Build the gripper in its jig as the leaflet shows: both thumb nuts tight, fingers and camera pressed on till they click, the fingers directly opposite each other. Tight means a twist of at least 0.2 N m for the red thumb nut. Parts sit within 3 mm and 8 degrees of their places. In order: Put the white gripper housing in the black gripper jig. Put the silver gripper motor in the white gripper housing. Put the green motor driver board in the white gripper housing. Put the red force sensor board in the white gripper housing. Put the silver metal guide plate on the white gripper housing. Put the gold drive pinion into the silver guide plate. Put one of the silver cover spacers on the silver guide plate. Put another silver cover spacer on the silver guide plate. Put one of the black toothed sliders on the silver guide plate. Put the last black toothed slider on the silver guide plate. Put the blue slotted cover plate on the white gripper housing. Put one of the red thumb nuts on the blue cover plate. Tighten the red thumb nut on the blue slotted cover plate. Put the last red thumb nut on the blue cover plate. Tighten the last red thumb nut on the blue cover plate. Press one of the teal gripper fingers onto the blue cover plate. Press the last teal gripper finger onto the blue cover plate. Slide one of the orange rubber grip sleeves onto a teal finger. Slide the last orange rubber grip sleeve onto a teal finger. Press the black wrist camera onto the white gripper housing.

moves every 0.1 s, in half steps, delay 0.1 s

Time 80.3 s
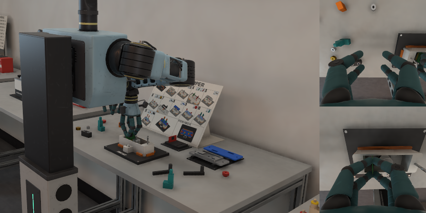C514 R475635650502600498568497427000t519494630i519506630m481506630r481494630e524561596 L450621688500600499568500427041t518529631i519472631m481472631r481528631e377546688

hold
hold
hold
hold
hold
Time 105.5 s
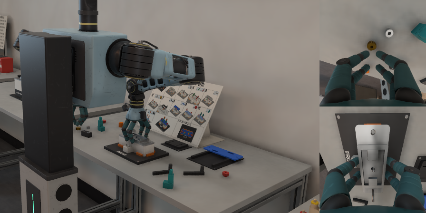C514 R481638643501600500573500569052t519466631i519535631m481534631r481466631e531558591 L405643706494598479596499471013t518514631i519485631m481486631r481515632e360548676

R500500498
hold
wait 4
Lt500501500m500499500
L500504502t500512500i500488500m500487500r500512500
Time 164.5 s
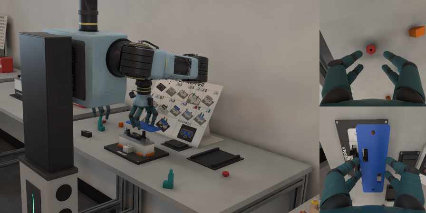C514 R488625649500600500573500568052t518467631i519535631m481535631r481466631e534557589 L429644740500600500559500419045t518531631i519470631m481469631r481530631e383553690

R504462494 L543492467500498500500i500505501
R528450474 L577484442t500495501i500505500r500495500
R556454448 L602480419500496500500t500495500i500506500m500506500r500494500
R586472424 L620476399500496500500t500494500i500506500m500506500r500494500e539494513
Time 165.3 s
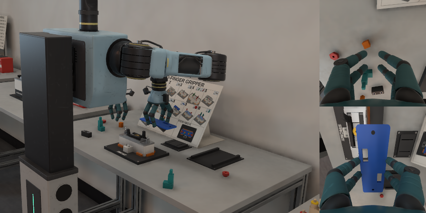C514 R508618632500600501573499569052t518467631i519535631m481535631r481466631e550552568 L459638717500600500561500421020t518518631i519482631m481482632r481518631e392553693

R610518400 L603470359500496500500t500494500i500506500m500506500r500494500
R593516415 L591470352500494500500t500494500i500506500m500506500r500494500e570500507
R571514433 L584470346t500494500i500506500m500506500r500494500e576498506
R545510457 L570470341498494498500t500494500i500506500m500506500r500494500e574494504
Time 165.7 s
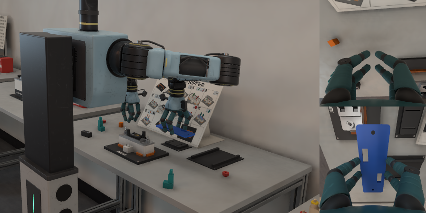C514 R523620620500600501573499569052t518467631i519535631m481535631r481466631e554551553 L473633698500600501563501423008t518512632i519488632m481488632r481512631e399553694

Re504494476 L558470338t500494500i500506500m500506500r500494500
L544470335498494500500t500495500i500506500m500505500r500494500
L535470332t500492496i500512494m500512494r500488494
L523468327500494500500t500481489i500527483m500527483r500473483
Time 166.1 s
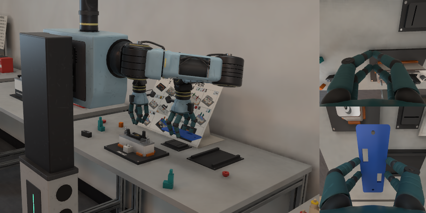C514 R527621617500600501573500569052t518467631i519535631m481535631r481466631e555550547 L483628670500600500566500425000t518506632i519493632m481494632r481506632e414553695

L511468326500494500500t500488494i500517491m500517491r500484491
L497468327t500493497i500511495m500511495r500490495
L488474339498494500500t500497499i500505498m500505498r500496498
L485498379t500498499i500505498m500505498
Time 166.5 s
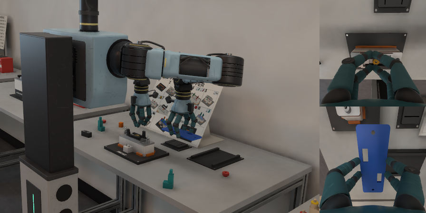C514 R527621617500600500573500569052t518467631i519535631m481535631r481466631e555550547 L485623643500600501568501426000t518505631i519494631m481494631r481506631e428554692

L488526423m500505498r500496498
L491532463i500505498
Lm500504498
L496510496
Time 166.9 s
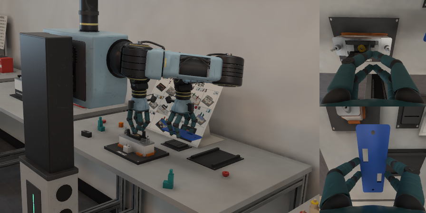C514 R527621617500600501573500569052t518467631i519535631m481535631r481466631e555550547 L484626634500600500569501427000t518506631i519493631m481494631r481507631e434557689

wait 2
Li500504498r500496498
Lt500498499
hold
L498504502
R498502500 Lt500498498
hold
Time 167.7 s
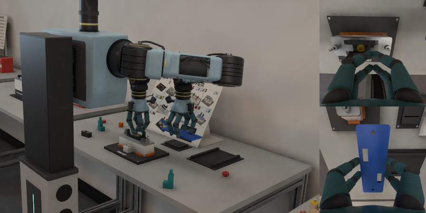C514 R527621617500600501573500568052t518467631i519535631m481535631r481466631e555550547 L484626634500600500569500427000t518506631i519493631m481494631r481507631e433557689

Li500504498m500504498
Lr500496498
R498500500
Li500503498
hold
L496506500
L494514502m500503498
L494524502
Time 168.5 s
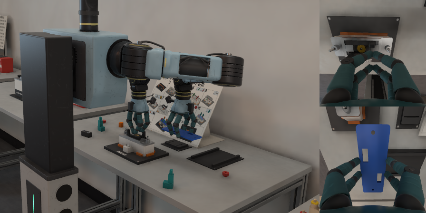C514 R527621617500600501573500568052t518467631i519535631m481535631r481466631e555550547 L484627634500600500569500427000t518506630i519493630m481494631r481507631e433558689

L496532500r500497498
L498532500
L498528498
L496520498
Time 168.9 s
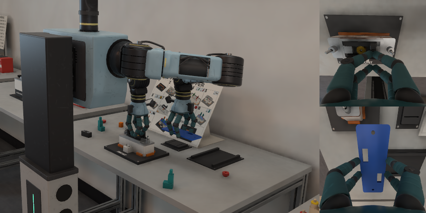C514 R527621617500600501573500569052t518467631i519535631m481535631r481466631e555550547 L483631634500600500569500427000t518506630i519493630m481494630r481507630e433560689

L496514498
L496508498
L496504496
L494502496
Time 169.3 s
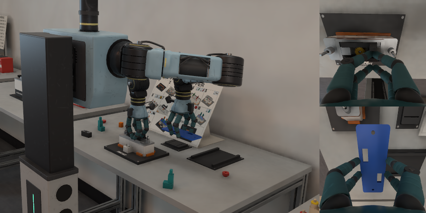C514 R527621617500600501573500569052t518467631i519535631m481535631r481466631e555550547 L483633634500600500569500427000t518506630i519493630m481494630r481507630e433560688

L494502496
hold
L496502498t500493497i500511495m500511495r500489495
Lt500481490i500527482m500527482r500472483
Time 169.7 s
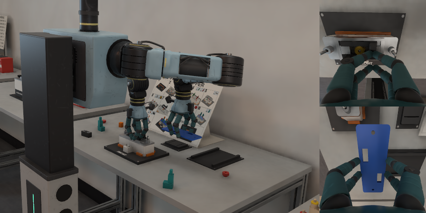C514 R527621617500600501573500569052t518467631i519535631m481535631r481466631e555550547 L483633633500600500569500427000t518506630i519493630m481494630r481507630e433561688

Lt501472481i500539467m500539467r500461468
L498500500t501472480i500540465m500540465r500460466
L500498502
L502492502t500473481i500540465
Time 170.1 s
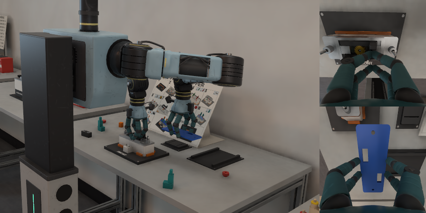C514 R527621617500600501573500569052t518467631i519535631m481535631r481466631e555550547 L482633633500600500569500427000t519504629i519495630m481496630r481505629e433561688

L504482502
L502474502m500540465
L502466502t500472481i500541465
L500468500r500460466
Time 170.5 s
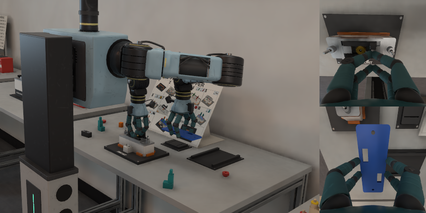C514 R527621617500600501573500569052t518467631i519535631m481535631r481466631e555550547 L483630634500600500569500427000t518504629i519495630m481496630r481505629e433559689

L500478500t500477485i500535473m500535473r500466474
Lt500483490i500528481m500527481r500473482
Lt500489494i500520488m500519488r500482489
Lt500496498i500510495m500510495r500491495
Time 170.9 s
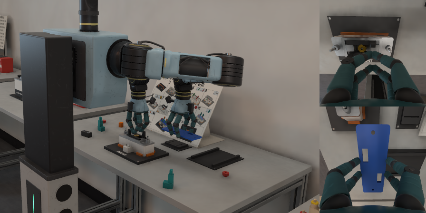C514 R527621617500600501573500569052t518467631i519535631m481535631r481466631e555550547 L483627634500600500569500427000t518505630i519494630m481495630r481506630e433558689

Lt500501500i500502499m500502499r500499499
Lm500502499r500499499
R490500505 L496494506t500503500i500499499m500499499r500501499
R474496520 L495480518t500513501i500488501m500488501r500512501
R449492540 L486474551t500524501i500476501m500476501r500524501
R423488564 L475478596t500525501i500475501m500474501r500525501
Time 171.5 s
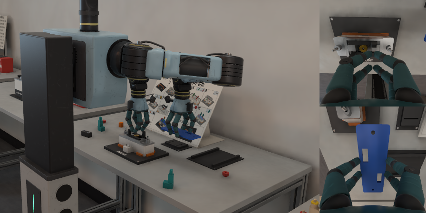C514 R525621618500600501573500568052t518467631i519535631m481535631r481466631e555550549 L483625635500600500569500427008t518513631i519488631m481489631r481512630e432557690

R400484583 L458486633t500516500m500481500
R384480598 L442492654t500506500i500492500m500491500r500508500e355466531
R376478603 L426494659m500498500e350468517
R376478603 L414494654t500499500e343468504
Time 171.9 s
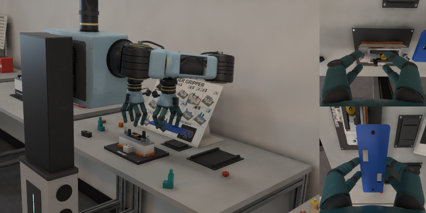C514 R511618631500600500573500568052t518467631i519535631m481535631r481466631e551551564 L477622655500600500569500427049t518533631i519468632m481467631r481532631e416553694

R383490595 L401496645i500501500r500499500
R393510584 L391496636t500499500
R417532564 L393496616t500499500m500501500
R449552540 L407496591r500499500
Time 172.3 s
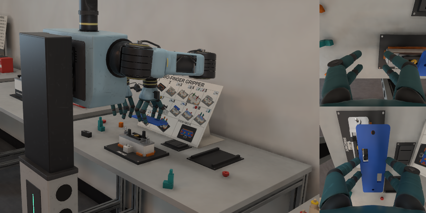C514 R493617646500600499573500568052t518467631i519535631m481535631r481466631e540552583 L461622678501600499569499427048t518532631i519468632m481468632r481532631e391549693

R477552516 L431498561t500499500i500501500m500502500r500499500
L461500533t500499500
Lr500499500
hold
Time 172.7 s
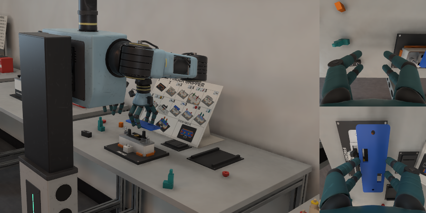C514 R488624649500600500573500568052t518467631i519535631m481535631r481466631e534556589 L451621688500600500569500427046t518531631i519469632m481469632r481531631e376548688

R500504498
hold
hold
hold
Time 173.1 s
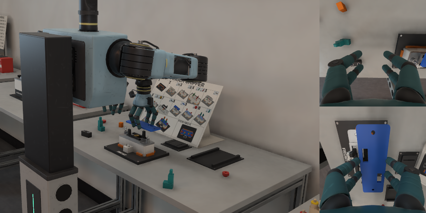C514 R488625649500600500573500568052t518467631i519535631m481535631r481466631e534556589 L450621688500600500569500427046t518531631i519469632m481470632r481531631e376548688

L500500496
R502500494 L500500494
hold
hold
L500500496
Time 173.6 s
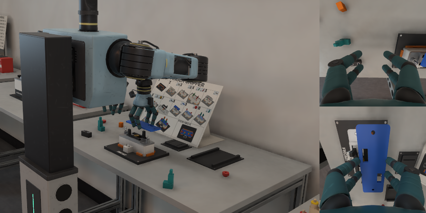C514 R488625649500600500573500569052t518467631i519535631m481535631r481466631e534556589 L450621688500600500569500427046t518531631i519469632m481470632r481531631e376548688

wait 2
R481504481
R466506465500500498500
R459510459
R465512465
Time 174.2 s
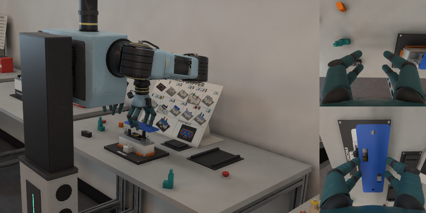C514 R485625646500600501573499569052t518467631i519535631m481535631r481466631e534556589 L451621688500600500569500427046t518531631i519469632m481470632r481531631e376548688

R476510476
hold
hold
hold
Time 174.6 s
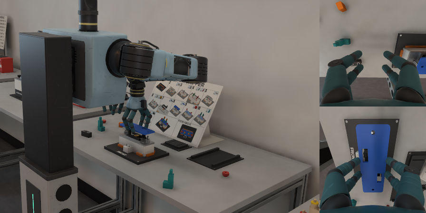C514 R482626643501600501573499568052t518467631i519535631m481535631r481466631e534557589 L450621688500600500569500427046t518531631i519469632m481470632r481531631e376548688

hold
R500502496500498500500
R500504496
R500506496
R500510496
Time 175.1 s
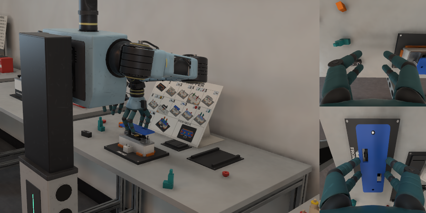C514 R482627643501600500572499569052t518467631i519535631m481535631r481466631e534557589 L450621688500600500569500427046t518531631i519469632m481470632r481531631e376548688

R500512498
R498514498
R498514498
R498514496
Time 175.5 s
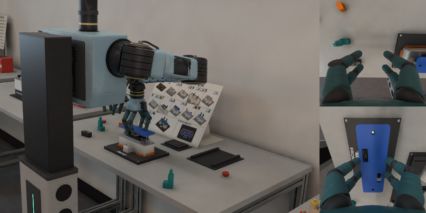C514 R482628643501600500572499569052t518467631i519535631m481535631r481466631e534558589 L450621688500600500569500427046t518531631i519469632m481470632r481531631e376548688

R500514496
R500516496
R500516498
R500516498
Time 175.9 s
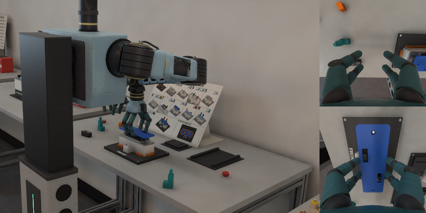C514 R482631643501600500572499569052t518467631i519535631m481535631r481466631e533559589 L450621688500600500569500427046t518531631i519469632m481470632r481531631e376548688

R500514498
R500514498
R500514498
R500516498
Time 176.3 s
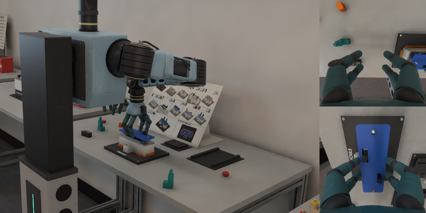C514 R482633643501600500572499569052t518467631i519535631m481535631r481466631e533560589 L450621688500600500569500427046t518531631i519469632m481470632r481531631e376548688

hold
R500508496
R500500498
hold
hold
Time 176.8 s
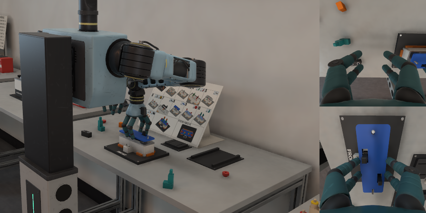C514 R482634643501600501572499569052t518467630i519535631m481535631r481466631e533560589 L450621688500600500569500427046t518531631i519469632m481470632r481531631e376548688

R500502496
hold
hold
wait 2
Rt500511499i500482497m500482497r500517497 L505500492498486502500t500502500i500498500m500498500r500502500
